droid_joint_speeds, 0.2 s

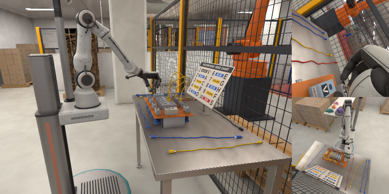R joints -12 1 142 16 -25 -30, 592 93 1032, 45 -24 -86, 81 51 28, 16, tips 24 40 155, 24 94 156, 9 62 105, -14 57 94, -30 55 84. Torso joints 588. Base. Camera 87 -1170 1368, 30 91 -28, 95 -32 -1

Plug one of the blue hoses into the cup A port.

[-0.46, -0.03, -0.01, 1.66, 0.05, -0.73, 0.88, 0.000, 0.000, 0.000, 0.000, 0.000, 0.000, 0.000, 0.000, 0.000, 0.000, 0.000, 0.000, 0.000, 0.000, 0.000, 0.000, 0.000, 0.000, 0.00]
